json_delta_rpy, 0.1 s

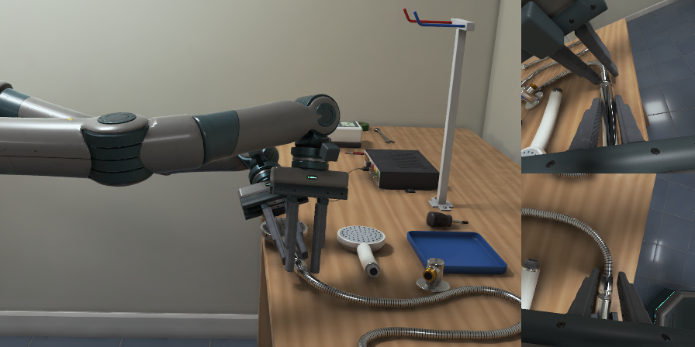R 770 -404 35, -10 -29 -95, -100 5 8, 33. L 772 -331 25, 13 -85 -50, -96 2 -27, 25. Camera 495 -1458 529, 17 94 -29, 98 -17 4

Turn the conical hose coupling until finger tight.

{"right": {"position": {"x": -0.3, "y": -0.5, "z": -0.3}, "rotation": {"roll": -0.2, "pitch": -5.2, "yaw": 0.7}}, "left": {"position": {"x": 0.0, "y": -0.1, "z": 0.0}, "grip": 0.00}}
